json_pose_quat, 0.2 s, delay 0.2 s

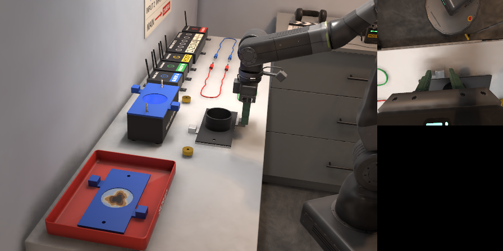R 337 260 882, 0 0 -100, -86 51 0, 44. Base. Camera -682 848 1483, 81 -32 -48, -35 -94 5
{"arm": {"position": [0.337, 0.260, 0.882], "rotation": [0.000, 0.494, -0.870, 0.002], "gripper": 0.044}, "base": [0.000, 0.000, 0.000]}

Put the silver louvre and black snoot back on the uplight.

{"arm": {"position": [0.342, 0.267, 0.866]}}
